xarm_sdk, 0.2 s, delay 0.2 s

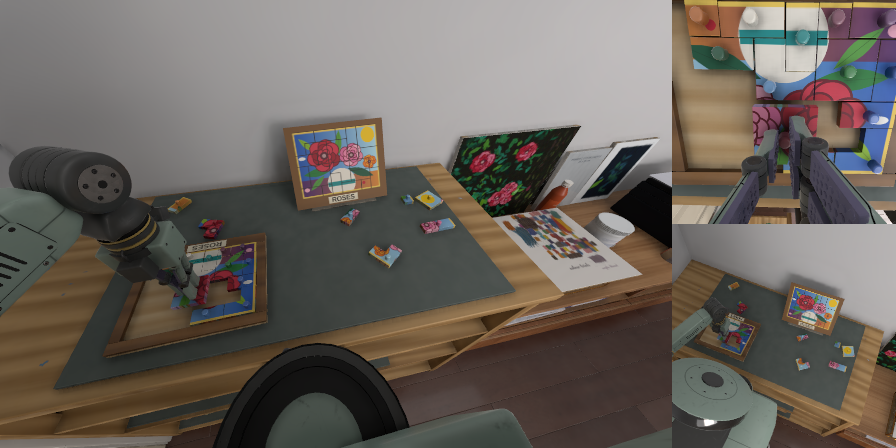R 494 225 70, 0 0 -100, 2 -100 0, 9. Base. Camera 234 -16 465, 67 -14 -73, -20 -98 0
arm.set_servo_cartesian([494.4, 224.8, 70.2, 180.0, 0.1, 1.3])
arm.set_gripper_position(63)
base.move(0.0, 0.0, 0.0)

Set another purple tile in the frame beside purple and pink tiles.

arm.set_servo_cartesian([494.7, 225.9, 56.6, 180.0, 0.1, 1.3])
arm.set_gripper_position(0)
base.move(-0.2, -0.1, 0.0)
